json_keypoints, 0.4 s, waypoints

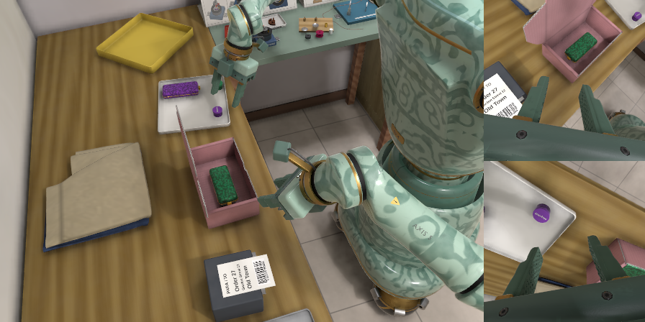R 542 -225 99, 32 7 -94, -59 79 -15, 59. L 545 168 193, 39 -55 -74, -82 -57 0, 40. Base. Camera 691 593 824, -14 -63 -77, -96 28 -6
{"right": {"points": [502.9, -232.6, 211.8, 565.2, -256.1, 104.5, 518.4, -193.3, 92.7]}, "left": {"points": [498.7, 234.3, 281.4, 520.7, 150.8, 192.8, 569.9, 185.3, 192.9]}, "base": [0.0, 0.0, 0.000]}

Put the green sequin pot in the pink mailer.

{"right": {"points": [477.3, -325.0, 203.6, 533.8, -360.2, 96.1, 517.6, -282.8, 91.5]}, "left": {"points": [498.8, 234.2, 281.3, 520.9, 150.8, 192.7, 570.0, 185.4, 192.8]}, "base": [-0.1, 0.0, 0.000]}
